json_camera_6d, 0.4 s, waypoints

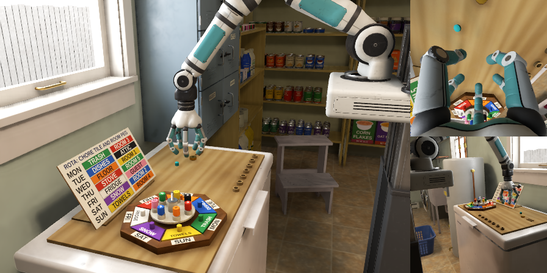R -63 46 1292, 1 95 32, 54 26 -80, 69, tips 0 -49 147, 35 -11 147, 23 32 147, -23 31 147, -38 -12 147. Base. Camera 568, -1 -95 -32
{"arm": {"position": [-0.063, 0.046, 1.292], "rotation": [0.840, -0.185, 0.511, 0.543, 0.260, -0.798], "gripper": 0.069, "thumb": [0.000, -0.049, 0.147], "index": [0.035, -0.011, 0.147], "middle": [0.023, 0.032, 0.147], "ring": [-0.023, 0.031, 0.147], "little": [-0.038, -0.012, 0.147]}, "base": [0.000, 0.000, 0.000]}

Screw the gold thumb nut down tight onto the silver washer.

{"arm": {"position": [-0.053, 0.031, 1.384], "rotation": [0.929, -0.134, 0.345, 0.370, 0.296, -0.881], "gripper": 0.049, "thumb": [0.000, -0.036, 0.147], "index": [0.029, -0.009, 0.146], "middle": [0.018, 0.026, 0.146], "ring": [-0.019, 0.025, 0.146], "little": [-0.030, -0.010, 0.146]}, "base": [0.000, 0.000, 0.000]}
